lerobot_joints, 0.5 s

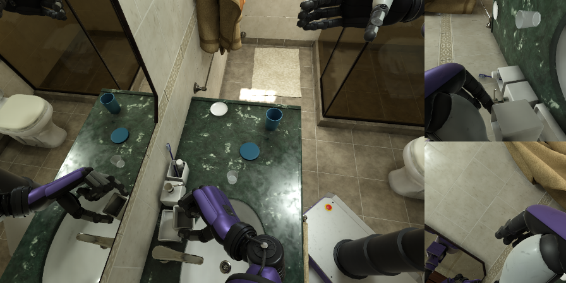R joints 24 26 -24 121 70 -40 68, 668 -5 539, -12 99 0, 99 12 -3, 168, tips 26 -18 216, 37 182 218, 7 183 219, -22 184 213, -49 181 180. L joints 17 84 -63 132 -22 -62 43, 569 641 163, 43 68 -59, -85 53 -1, 46, tips 27 -31 218, 26 -129 219, 11 -79 110, -17 -76 98, -39 -73 89. Torso joints 702. Camera 346 611 950, 44 -23 -87, -57 -82 -7
{"right_j1.pos": 23.7, "right_j2.pos": 26.4, "right_j3.pos": -24.2, "right_j4.pos": 120.8, "right_j5.pos": 69.8, "right_j6.pos": -40.4, "right_j7.pos": 68.0, "right_grip.pos": 100, "right_thumb_x.pos": 26.2, "right_thumb_y.pos": -18.5, "right_thumb_z.pos": 216.2, "right_index_x.pos": 36.9, "right_index_y.pos": 182.3, "right_index_z.pos": 218.3, "right_middle_x.pos": 7.0, "right_middle_y.pos": 183.1, "right_middle_z.pos": 219.3, "right_ring_x.pos": -21.9, "right_ring_y.pos": 183.8, "right_ring_z.pos": 212.8, "right_little_x.pos": -49.1, "right_little_y.pos": 180.7, "right_little_z.pos": 180.0, "left_j1.pos": 16.8, "left_j2.pos": 83.8, "left_j3.pos": -63.4, "left_j4.pos": 131.9, "left_j5.pos": -21.8, "left_j6.pos": -61.8, "left_j7.pos": 43.4, "left_grip.pos": 27, "left_thumb_x.pos": 26.6, "left_thumb_y.pos": -31.5, "left_thumb_z.pos": 217.9, "left_index_x.pos": 26.1, "left_index_y.pos": -128.8, "left_index_z.pos": 219.2, "left_middle_x.pos": 11.4, "left_middle_y.pos": -78.8, "left_middle_z.pos": 109.6, "left_ring_x.pos": -17.4, "left_ring_y.pos": -75.5, "left_ring_z.pos": 97.6, "left_little_x.pos": -38.7, "left_little_y.pos": -73.1, "left_little_z.pos": 89.0, "t1.pos": 701.8}

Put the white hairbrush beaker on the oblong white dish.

{"right_j1.pos": 23.7, "right_j2.pos": 26.4, "right_j3.pos": -24.2, "right_j4.pos": 120.8, "right_j5.pos": 69.6, "right_j6.pos": -40.5, "right_j7.pos": 68.2, "right_grip.pos": 100, "right_thumb_x.pos": 26.1, "right_thumb_y.pos": -18.5, "right_thumb_z.pos": 216.2, "right_index_x.pos": 36.9, "right_index_y.pos": 182.3, "right_index_z.pos": 218.3, "right_middle_x.pos": 6.9, "right_middle_y.pos": 183.1, "right_middle_z.pos": 219.3, "right_ring_x.pos": -22.0, "right_ring_y.pos": 183.8, "right_ring_z.pos": 212.8, "right_little_x.pos": -49.1, "right_little_y.pos": 180.7, "right_little_z.pos": 180.0, "left_j1.pos": 16.3, "left_j2.pos": 83.0, "left_j3.pos": -62.6, "left_j4.pos": 122.1, "left_j5.pos": -23.1, "left_j6.pos": -53.4, "left_j7.pos": 46.7, "left_grip.pos": 18, "left_thumb_x.pos": 28.0, "left_thumb_y.pos": -63.2, "left_thumb_z.pos": 211.7, "left_index_x.pos": 29.9, "left_index_y.pos": -97.6, "left_index_z.pos": 212.2, "left_middle_x.pos": 11.4, "left_middle_y.pos": -78.3, "left_middle_z.pos": 110.0, "left_ring_x.pos": -17.6, "left_ring_y.pos": -76.0, "left_ring_z.pos": 96.9, "left_little_x.pos": -37.5, "left_little_y.pos": -72.5, "left_little_z.pos": 88.8, "t1.pos": 701.7}
